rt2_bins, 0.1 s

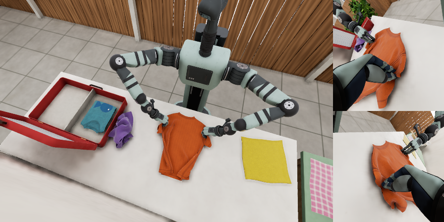R 358 -138 15, 1 1 -100, -5 100 1, 0, tips 10 39 104, 16 38 104, 1 43 106, -11 38 102. L 345 152 14, 0 0 -100, -5 100 0, 0, tips 13 -31 106, 20 -42 106, 4 -43 105, -11 -38 103. Base. Camera 826 46 1082, -46 -16 -87, -33 94 0

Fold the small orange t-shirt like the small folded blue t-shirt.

0 128 127 131 128 128 128 255 128 128 128 128 128 128 128 128 128 128 128 128 128 129 131 128 128 128 254 128 128 128 128 128 128 128 128 128 128 128 128 128 128 128
